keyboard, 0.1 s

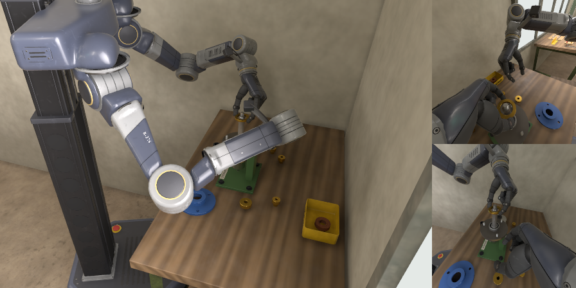R 116 595 814, -45 87 20, 40 0 92, 25, tips 15 19 124, 15 74 125, 7 44 74, -10 40 66, -21 39 60. L 101 567 954, -34 88 -33, -69 0 73, 27, tips 15 -17 125, 15 -74 125, 6 -45 62, -11 -43 56, -22 -41 51. Base. Camera 821, 1 58 81, 100 -2 0

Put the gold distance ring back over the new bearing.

R> x1 L> d1 f11 w1 x15
